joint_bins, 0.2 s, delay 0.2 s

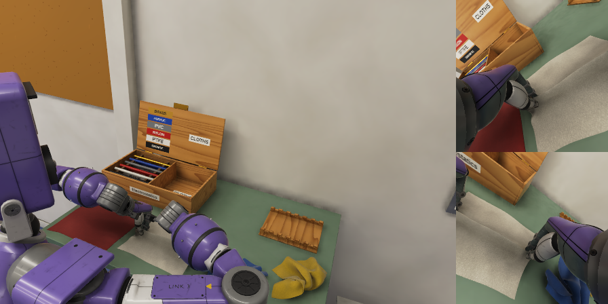R joints 121 69 -87 136 55 -80 74, 464 -215 51, 0 0 -100, 100 -8 0, 0, tips 14 38 125, 22 51 126, 4 51 125, -13 47 122. L joints 116 24 -88 119 47 -93 90, 486 -15 22, 0 0 -100, -100 5 0, 0, tips 15 -37 126, 21 -52 126, 3 -49 126, -13 -47 122. Torso joints 329. Base. Camera -201 -588 787, 83 33 -46, 40 -91 6

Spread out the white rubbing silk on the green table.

131 128 130 127 133 127 125 0 128 128 128 128 128 128 128 128 128 128 128 128 131 127 132 130 133 123 129 0 128 128 128 128 128 128 128 128 128 128 128 128 128 128 128 128
